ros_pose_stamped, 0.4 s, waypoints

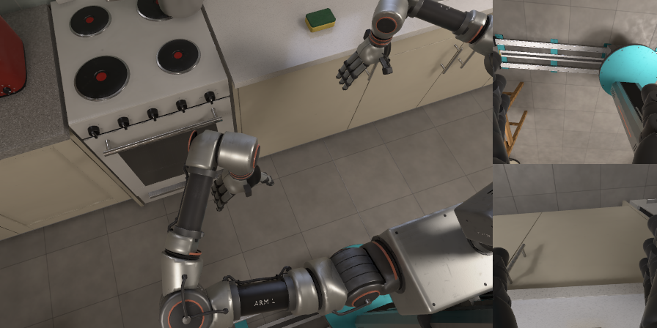R 613 -61 994, 0 0 -100, 0 100 0, 126, tips 0 -75 145, 23 74 147, 0 74 147, -23 74 147. L 362 422 1022, 0 0 -100, 0 -100 0, 126, tips 0 76 145, 23 -74 147, 0 -74 147, -23 -74 147. Base. Camera 50 490 1913, 39 -10 -91, -32 -95 -3
right_pose: {position: {x: 0.6130, y: -0.0607, z: 0.9942}, orientation: {x: 0.000, y: 1.000, z: 0.002, w: 0.001}}
right_gripper: {position: 0.1261}
right_thumb: {thumb_x: 0.0000, thumb_y: -0.0753, thumb_z: 0.1451}
right_index: {index_x: 0.0230, index_y: 0.0736, index_z: 0.1467}
right_middle: {middle_x: 0.0000, middle_y: 0.0736, middle_z: 0.1467}
right_ring: {ring_x: -0.0230, ring_y: 0.0736, ring_z: 0.1467}
left_pose: {position: {x: 0.3617, y: 0.4220, z: 1.0216}, orientation: {x: -1.000, y: 0.000, z: -0.001, w: 0.002}}
left_gripper: {position: 0.1261}
left_thumb: {thumb_x: 0.0000, thumb_y: 0.0757, thumb_z: 0.1449}
left_index: {index_x: 0.0230, index_y: -0.0740, index_z: 0.1466}
left_middle: {middle_x: 0.0000, middle_y: -0.0740, middle_z: 0.1466}
left_ring: {ring_x: -0.0230, ring_y: -0.0740, ring_z: 0.1466}
base: {forward: 0.0000, left: 0.0000, turn_left: 0.000}

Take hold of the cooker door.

right_pose: {position: {x: 0.6142, y: -0.0587, z: 0.9934}, orientation: {x: 0.000, y: 1.000, z: 0.000, w: 0.000}}
left_pose: {position: {x: 0.3629, y: 0.4241, z: 1.0201}, orientation: {x: -1.000, y: 0.000, z: 0.000, w: 0.000}}
base: {forward: -0.0010, left: -0.0119, turn_left: -0.002}
